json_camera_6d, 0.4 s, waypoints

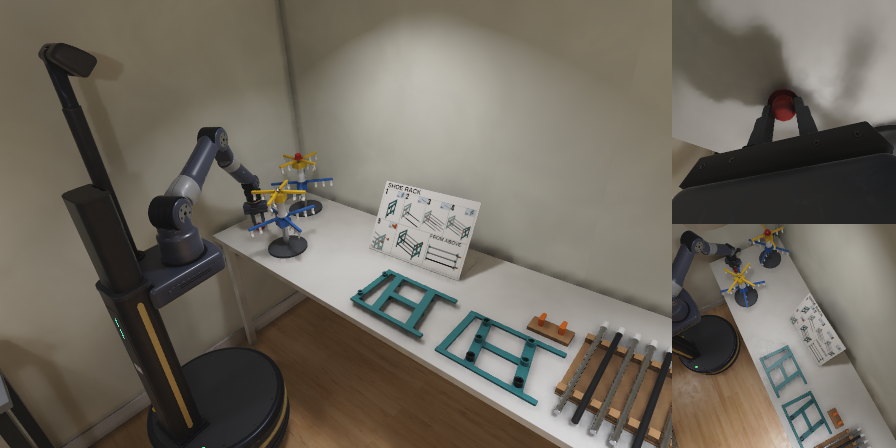R -375 3 1994, 10 87 48, 99 -11 -1, 31. Base. Camera 960, -10 -87 -48
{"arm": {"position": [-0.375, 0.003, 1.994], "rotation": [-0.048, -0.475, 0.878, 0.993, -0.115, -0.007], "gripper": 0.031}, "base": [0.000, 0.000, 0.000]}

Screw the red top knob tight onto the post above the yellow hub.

{"arm": {"position": [-0.376, -0.127, 1.898], "rotation": [-0.255, -0.446, 0.858, 0.961, -0.214, 0.175], "gripper": 0.000}, "base": [0.000, 0.000, 0.000]}
